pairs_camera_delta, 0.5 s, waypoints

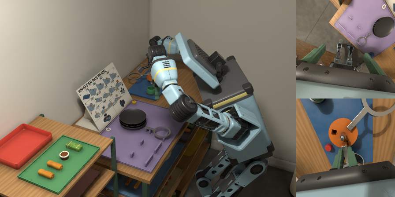R 51 -232 2678, 0 84 54, -90 -23 36, 13. L 39 -39 1786, -1 84 54, -7 -54 84, 110. Base. Camera 2193, 0 -84 -54

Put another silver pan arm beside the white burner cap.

R: position x=-1 y=+10 z=+5 rotation rx=+0.1 ry=+0.0 rz=-0.1 grip=-13 | L: position x=+0 y=+1 z=+0 | base forward=+0 left=+0 turn_left=+0.0
